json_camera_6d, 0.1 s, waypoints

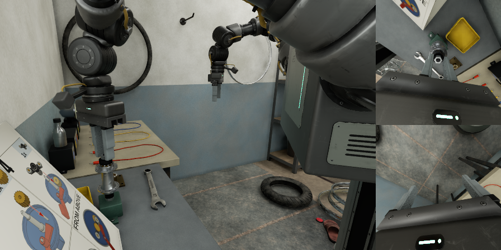R 144 -139 1044, 0 97 26, -29 25 -92, 110. L -191 64 479, 0 96 26, -84 -14 53, 24. Camera 1146, 1 -97 -26
{"right": {"position": [0.144, -0.139, 1.044], "rotation": [0.957, 0.080, -0.280, -0.291, 0.248, -0.924], "gripper": 0.110}, "left": {"position": [-0.191, 0.064, 0.479], "rotation": [-0.548, 0.220, -0.807, -0.837, -0.144, 0.529], "gripper": 0.024}}

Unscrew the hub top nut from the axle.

{"right": {"position": [0.144, -0.139, 1.044], "rotation": [0.954, 0.083, -0.288, -0.299, 0.247, -0.922], "gripper": 0.110}, "left": {"position": [-0.191, 0.063, 0.479], "rotation": [-1.000, -0.003, -0.010, -0.008, -0.260, 0.965], "gripper": 0.024}}
